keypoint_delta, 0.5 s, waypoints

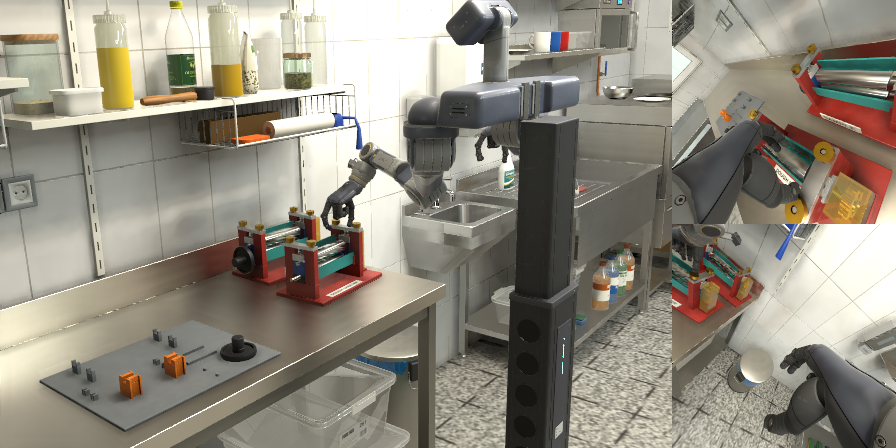R 495 407 2286, 0 100 0, -77 0 64, 70, tips 15 4 124, 24 89 126, 6 89 125, -10 41 65, -22 39 59. L -6 576 2142, 0 100 0, 92 0 40, 54, tips 14 -15 124, 24 -84 125, 6 -85 125, -10 -40 66, -22 -39 60. Base. Camera 768, -1 26 97, 100 3 0

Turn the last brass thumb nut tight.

R501500501504501497497501503t500500500r500500499l500500500 L501500501519501509482501493t504520498i500500500m500500500r500500499l500500500 B500500500
